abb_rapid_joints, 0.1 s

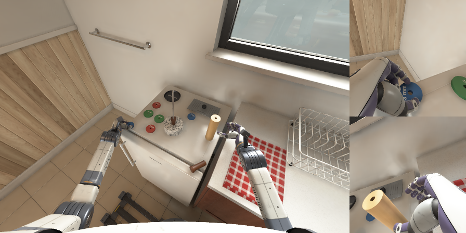R joints -13 16 -1 115 1 -37 87, 534 -254 141, 67 54 -51, 63 -78 0, 64, tips 15 8 125, 21 86 126, 4 87 125, -12 87 122, -27 88 110. L joints 13 15 -6 73 3 -29 75, 660 290 18, 55 -46 -70, -65 -76 -1, 19, tips 17 -23 124, 15 -70 125, 6 -44 68, -9 -40 61, -21 -40 55. Torso joints 857. Base. Head 0 49. Camera 127 -1 715, 65 0 -76, 0 -100 0
T_ROB_R: MoveAbsJ [-12.8,16.3,-0.8,115.1,0.8,-36.7,86.7], vmax, fine, tool0;
T_ROB_R: g_MoveTo 64.0;
T_ROB_R: Set_thumb [15.1,7.6,124.8];
T_ROB_R: Set_index [21.0,86.5,125.7];
T_ROB_R: Set_middle [4.0,86.6,125.4];
T_ROB_R: Set_ring [-12.4,87.1,121.7];
T_ROB_R: Set_little [-27.2,87.8,109.6];
T_ROB_L: MoveAbsJ [12.6,14.9,-6.3,73.1,2.5,-29.1,75.4], vmax, fine, tool0;
T_ROB_L: g_MoveTo 18.7;
T_ROB_L: Set_thumb [16.9,-23.2,123.8];
T_ROB_L: Set_index [15.5,-70.1,125.0];
T_ROB_L: Set_middle [6.3,-43.7,68.5];
T_ROB_L: Set_ring [-9.4,-39.9,60.7];
T_ROB_L: Set_little [-20.7,-40.0,54.7];
Set_torso [857.2];
Set_base [0.0,0.0,0.0];
Set_head [-0.2,49.4];

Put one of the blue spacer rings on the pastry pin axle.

T_ROB_R: g_MoveTo 64.1;
T_ROB_R: Set_thumb [15.2,7.3,124.8];
T_ROB_R: Set_index [21.0,86.8,125.7];
T_ROB_R: Set_middle [4.0,86.7,125.4];
T_ROB_R: Set_ring [-12.5,86.9,121.7];
T_ROB_R: Set_little [-27.5,89.3,109.6];
T_ROB_L: MoveAbsJ [12.3,14.7,-6.3,74.3,1.9,-30.2,75.7], vmax, fine, tool0;
T_ROB_L: g_MoveTo 3.7;
T_ROB_L: Set_thumb [16.5,-36.7,120.8];
T_ROB_L: Set_index [17.0,-55.6,121.4];
T_ROB_L: Set_middle [6.3,-43.7,65.5];
T_ROB_L: Set_ring [-9.4,-40.0,58.5];
T_ROB_L: Set_little [-20.6,-39.7,53.5];
Set_base [-0.1,0.0,0.0];
